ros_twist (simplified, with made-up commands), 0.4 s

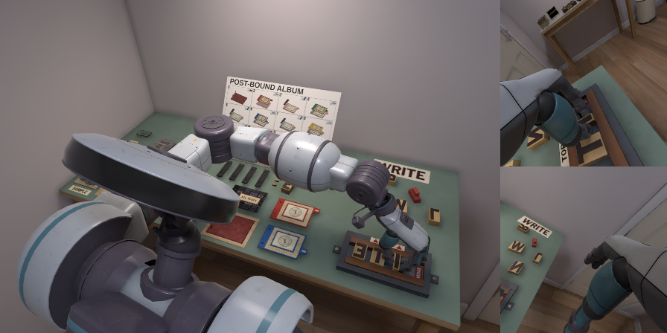R 605 -558 300, 0 0 -100, 100 0 0, 119, tips 21 -14 152, 30 130 154, 6 130 155. L 559 -342 32, -1 1 -100, -10 100 1, 11, tips 22 -40 153, 30 -71 154, 6 -71 154. Camera -74 -317 817, 65 42 -64, 50 -86 -6

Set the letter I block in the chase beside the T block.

right_twist: {linear: {x: -0.001, y: 0.000, z: 0.000}, angular: {x: 0.00, y: 0.00, z: 0.00}}
right_gripper: {position: 0.119}
right_thumb: {thumb_x: 0.000, thumb_y: 0.000, thumb_z: 0.000}
right_index: {index_x: 0.000, index_y: 0.000, index_z: 0.000}
right_middle: {middle_x: 0.000, middle_y: 0.000, middle_z: 0.000}
left_twist: {linear: {x: -0.004, y: 0.021, z: 0.000}, angular: {x: 0.00, y: -0.01, z: 0.00}}
left_gripper: {position: 0.000}
left_thumb: {thumb_x: 0.000, thumb_y: 0.000, thumb_z: 0.000}
left_index: {index_x: 0.000, index_y: 0.000, index_z: 0.000}
left_middle: {middle_x: 0.000, middle_y: 0.000, middle_z: 0.000}
